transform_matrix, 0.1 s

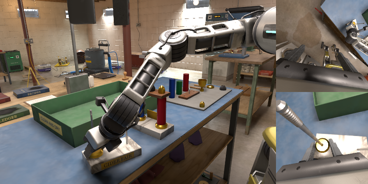R 556 21 900, 56 -32 -77, -50 -87 0, 46. L 396 289 1262, 0 0 -100, 0 -100 0, 110. Base. Camera 316 516 1245, 19 -93 -30, -98 -19 -3
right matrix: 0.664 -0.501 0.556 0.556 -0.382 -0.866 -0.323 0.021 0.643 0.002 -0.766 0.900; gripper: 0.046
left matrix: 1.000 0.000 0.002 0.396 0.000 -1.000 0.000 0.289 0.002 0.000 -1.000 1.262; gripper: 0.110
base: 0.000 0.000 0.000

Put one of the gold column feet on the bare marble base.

right matrix: 0.664 -0.500 0.556 0.555 -0.382 -0.866 -0.323 0.020 0.643 0.002 -0.766 0.896; gripper: 0.036
left matrix: 1.000 0.000 0.002 0.395 0.000 -1.000 0.000 0.289 0.002 0.000 -1.000 1.262
